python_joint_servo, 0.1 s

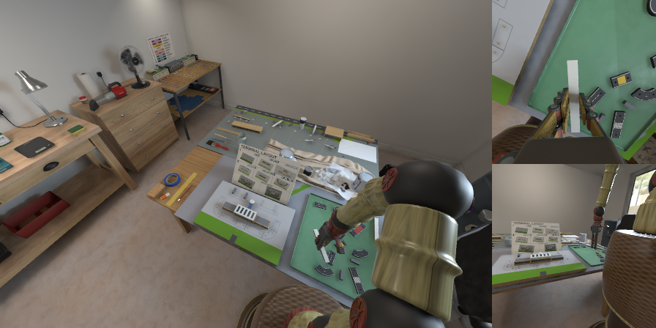R joints 21 9 49 107 -2 15 -32, 400 -143 125, 0 -1 -100, 22 -98 1, 19. Torso joints 265. Base. Camera 55 199 1048, 67 8 -73, 12 -99 0
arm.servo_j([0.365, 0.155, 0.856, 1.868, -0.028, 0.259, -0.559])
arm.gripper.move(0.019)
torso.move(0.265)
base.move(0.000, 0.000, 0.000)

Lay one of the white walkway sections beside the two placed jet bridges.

arm.servo_j([0.229, 0.181, 0.841, 1.837, -0.002, 0.283, -0.560])
arm.gripper.move(0.010)
